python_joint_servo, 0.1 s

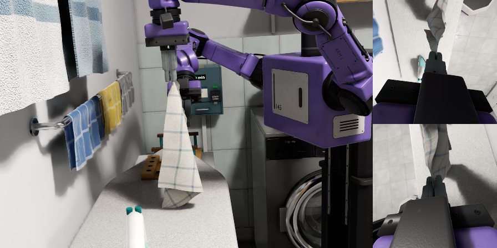R joints 124 40 68 115 -57 -42 13, 479 24 345, 27 65 -71, 92 -39 -1, 6. L joints 143 15 45 59 10 -123 -47, 551 156 491, -3 -6 -100, -89 46 0, 2. Torso joints 733. Base. Camera 852 1120 612, -32 -92 -23, -94 34 -7
right.servo_j([2.170, 0.695, 1.188, 2.011, -0.987, -0.726, 0.229])
right.gripper.move(0.006)
left.servo_j([2.494, 0.266, 0.787, 1.033, 0.181, -2.140, -0.821])
left.gripper.move(0.002)
torso.move(0.733)
base.move(0.000, 0.000, 0.000)

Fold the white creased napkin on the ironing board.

right.servo_j([2.251, 0.647, 1.199, 1.960, -0.807, -0.945, 0.264])
right.gripper.move(0.005)
left.servo_j([2.506, 0.302, 0.778, 1.088, 0.161, -2.105, -0.822])
left.gripper.move(0.000)
